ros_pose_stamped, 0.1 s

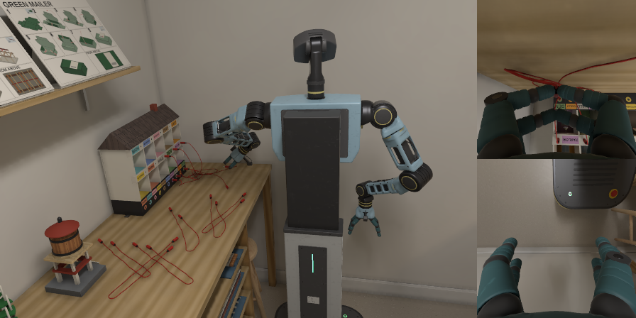R 265 -199 658, 0 0 -100, 0 100 0, 112, tips 19 -66 131, 19 66 131, -19 66 131, -19 -66 131. L 443 517 896, 5 72 -69, -100 7 0, 2, tips 19 9 109, 19 -10 109, -19 -6 108, -19 5 108. Base. Camera -1376 -122 1681, 89 28 -36, 27 -96 -8
right_pose: {position: {x: 0.2650, y: -0.1994, z: 0.6582}, orientation: {x: 0.000, y: -1.000, z: 0.001, w: 0.001}}
right_gripper: {position: 0.1117}
right_thumb: {thumb_x: 0.0186, thumb_y: -0.0659, thumb_z: 0.1311}
right_index: {index_x: 0.0186, index_y: 0.0657, index_z: 0.1312}
right_middle: {middle_x: -0.0186, middle_y: 0.0657, middle_z: 0.1312}
right_ring: {ring_x: -0.0186, ring_y: -0.0657, ring_z: 0.1312}
left_pose: {position: {x: 0.4427, y: 0.5172, z: 0.8960}, orientation: {x: -0.626, y: 0.672, z: 0.269, w: 0.290}}
left_gripper: {position: 0.0019}
left_thumb: {thumb_x: 0.0185, thumb_y: 0.0085, thumb_z: 0.1090}
left_index: {index_x: 0.0186, index_y: -0.0095, index_z: 0.1093}
left_middle: {middle_x: -0.0186, middle_y: -0.0060, middle_z: 0.1076}
left_ring: {ring_x: -0.0186, ring_y: 0.0054, ring_z: 0.1078}
base: {forward: 0.0000, left: 0.0000, turn_left: 0.000}

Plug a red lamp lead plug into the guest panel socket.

left_pose: {position: {x: 0.4219, y: 0.5347, z: 0.9315}, orientation: {x: -0.630, y: 0.652, z: 0.292, w: 0.304}}
left_gripper: {position: 0.0000}
left_thumb: {thumb_x: 0.0185, thumb_y: 0.0016, thumb_z: 0.1041}
left_index: {index_x: 0.0186, index_y: 0.0014, index_z: 0.1013}
left_middle: {middle_x: -0.0186, middle_y: 0.0017, middle_z: 0.1019}
left_ring: {ring_x: -0.0186, ring_y: -0.0033, ring_z: 0.1010}
base: {forward: 0.0000, left: 0.0001, turn_left: 0.000}
